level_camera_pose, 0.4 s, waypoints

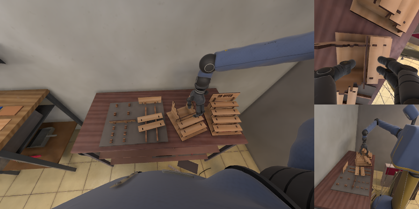R 262 634 450, 2 100 -9, 39 -9 -92, 59, tips 0 -41 176, 15 40 178, -15 40 178. Camera 789, 0 78 63, 100 0 0
R566658363502600491539491408059t500500500i500500500m500500500

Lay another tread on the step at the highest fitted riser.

R547646359502600492536492407060t500499500i500501500m500501500
